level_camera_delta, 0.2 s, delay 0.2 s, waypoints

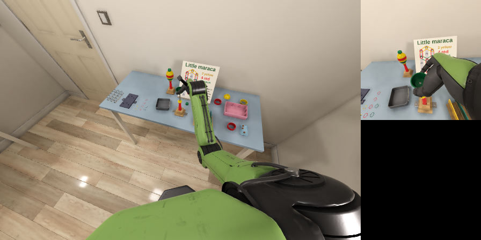R 0 490 567, -57 77 30, 48 0 88, 30, tips 15 16 124, 15 77 125, 6 45 63, -10 43 56. Base. Head -12 55. Camera 713, 0 82 57, 100 0 0

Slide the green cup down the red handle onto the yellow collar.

R500539500500501500485t501512498i501488498m500500500r500499500 B501500500
